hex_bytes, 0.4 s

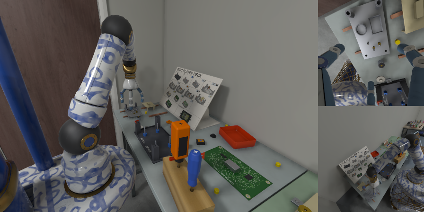R -163 347 839, -2 100 0, 91 2 -40, 121, tips 0 -69 147, 60 34 147, -60 34 147. Base. Camera 437, 0 40 92, 100 0 0

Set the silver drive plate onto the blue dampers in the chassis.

8A27898597FA805A3F248800800800800800800800800800800800800
